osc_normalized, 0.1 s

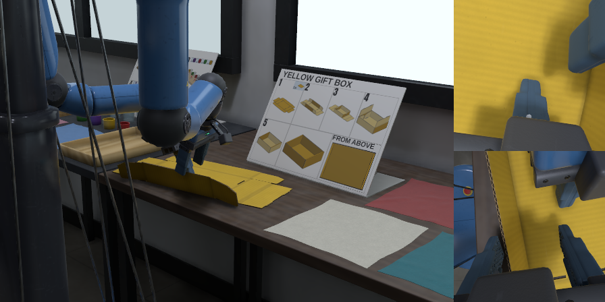R 362 -29 74, 6 35 -94, 99 5 9, 66. L 421 24 19, 2 -38 -93, -100 -6 0, 0. Base. Camera -770 -973 553, 77 56 -29, 59 -81 1

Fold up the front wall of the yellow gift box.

[0.052, 0.007, 0.061, 0.000, 0.000, 0.000, -0.41, 0.000, 0.000, 0.000, 0.000, 0.000, 0.000, 1.00, 0.000, 0.000, 0.000]
